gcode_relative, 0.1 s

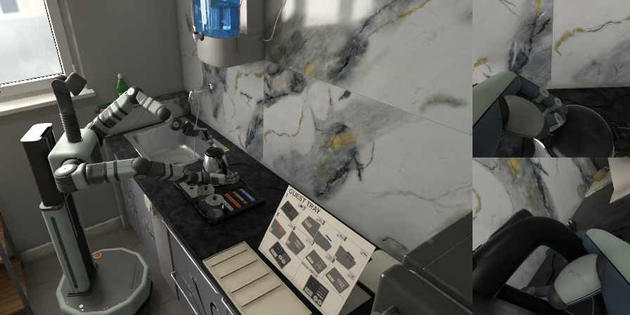R 773 -20 935, 79 61 0, 61 -79 -4, 57, tips 19 8 105, 18 72 105, 3 83 105, -10 83 102. L 679 85 1046, 54 -54 -64, -71 -71 0, 0, tips 12 -36 103, 20 -41 105, 4 -42 105, -8 -35 51. Base. Camera 680 -1582 1928, 6 86 -50, 100 -9 -3

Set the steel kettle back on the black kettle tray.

T1 G91 G1 X0.0 Y0.0 Z0.0 A0.0 B0.0 C0.0 S60.2
T1 M100 (index) 0.0 2.1 0.0
T2 G91 G1 X-2.5 Y0.5 Z1.2
T2 M100 (thumb) -0.4 1.7 0.6
T2 M100 (index) -0.3 -1.0 -0.1
